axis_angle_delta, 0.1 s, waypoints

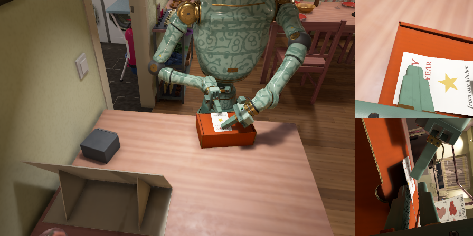R 446 -132 100, 99 8 -12, 12 2 99, 13. L 535 -128 95, -1 -77 -64, -100 2 0, 0. Base. Camera 1371 -395 826, -78 6 -63, 8 100 -1

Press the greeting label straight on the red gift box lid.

right position: -0.4 0.0 0.1; rotation: -0.82 -0.02 -0.57 0.3
left position: 0.0 0.0 -0.6; rotation: 0.77 -0.63 -0.01 0.7
base: 0.0 0.0 0.0
